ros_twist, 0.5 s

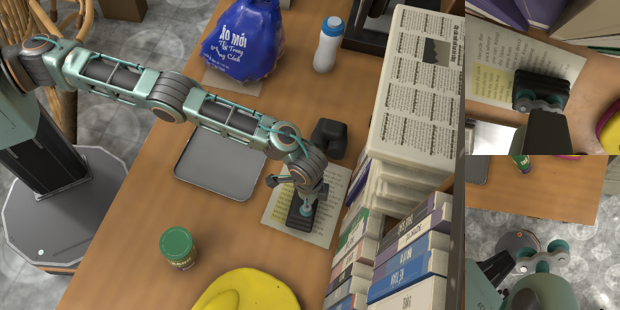R 480 8 347, 11 28 -95, 93 -38 0, 40. L 621 708 64, 14 12 -98, 71 -70 2, 0. Camera 876 384 989, -45 20 -87, 44 90 -2

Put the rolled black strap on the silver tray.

right_twist: {linear: {x: 0.000, y: 0.000, z: 0.000}, angular: {x: 0.00, y: 0.00, z: 0.00}}
right_gripper: {position: 0.040}
left_twist: {linear: {x: -0.041, y: -0.029, z: 0.067}, angular: {x: 0.30, y: -0.36, z: 0.00}}
left_gripper: {position: 0.000}
